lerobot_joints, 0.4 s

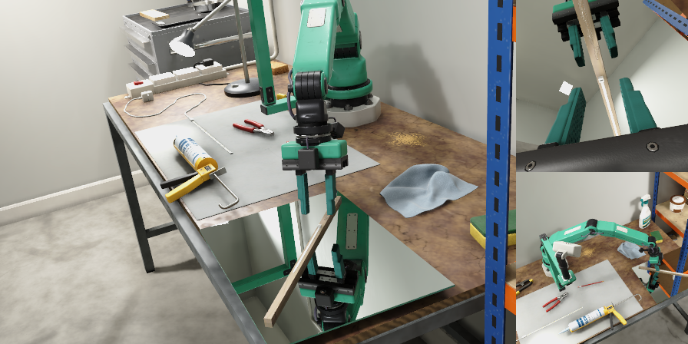R joints 34 56 56 53 9, 563 -385 69, 21 -15 -97, 69 73 4, 38. Camera 1461 -786 579, -87 29 -40, 37 92 -14
{"j1.pos": 34.3, "j2.pos": 56.5, "j3.pos": 55.8, "j4.pos": 52.7, "j5.pos": 9.3, "grip.pos": 35}

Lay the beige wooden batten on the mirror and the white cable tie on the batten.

{"j1.pos": 34.4, "j2.pos": 43.6, "j3.pos": 71.0, "j4.pos": 44.1, "j5.pos": 9.3, "grip.pos": 58}
